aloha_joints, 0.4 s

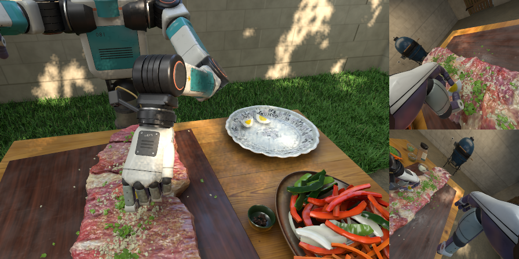R joints 105 39 -63 99 69 -100 52, 587 -146 1112, 0 0 -100, 100 0 0, 93, tips 15 -10 122, 21 103 119, 4 105 123, -13 105 119, -28 101 98. L joints 71 15 -40 72 39 -81 13, 720 71 891, 0 0 -100, -94 35 0, 2, tips 18 -31 104, 18 -63 105, 7 -32 72, -7 -29 65, -17 -31 58. Torso joints 292. Camera 1031 99 1250, -81 16 -57, 20 98 0
[1.243, 0.265, -0.695, 1.251, 0.685, -1.405, 0.220, 0.02, 0.018, -0.031, 0.104, 0.018, -0.063, 0.105, 0.007, -0.032, 0.072, -0.007, -0.029, 0.065, -0.017, -0.031, 0.058, 1.834, 0.682, -1.093, 1.724, 1.198, -1.753, 0.912, 1.00, 0.015, -0.010, 0.122, 0.021, 0.103, 0.119, 0.004, 0.105, 0.123, -0.013, 0.105, 0.119, -0.028, 0.101, 0.098, 0.292]

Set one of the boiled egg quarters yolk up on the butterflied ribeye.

[1.237, 0.231, -0.708, 1.198, 0.658, -1.356, 0.224, 0.00, 0.018, -0.034, 0.102, 0.019, -0.058, 0.103, 0.007, -0.032, 0.072, -0.008, -0.030, 0.064, -0.016, -0.031, 0.059, 1.834, 0.682, -1.093, 1.724, 1.198, -1.754, 0.912, 1.00, 0.015, -0.010, 0.122, 0.021, 0.103, 0.119, 0.004, 0.105, 0.123, -0.013, 0.105, 0.119, -0.028, 0.101, 0.098, 0.292]
